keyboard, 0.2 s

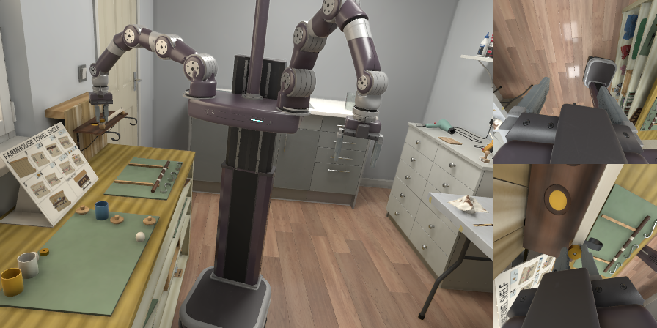R -634 474 1611, 0 100 -1, 84 0 55, 26. L 356 334 970, 0 100 0, -97 0 25, 94. Base. Camera 739, 4 37 93, 99 -10 0

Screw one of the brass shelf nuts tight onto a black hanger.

R> r1 e23 x26
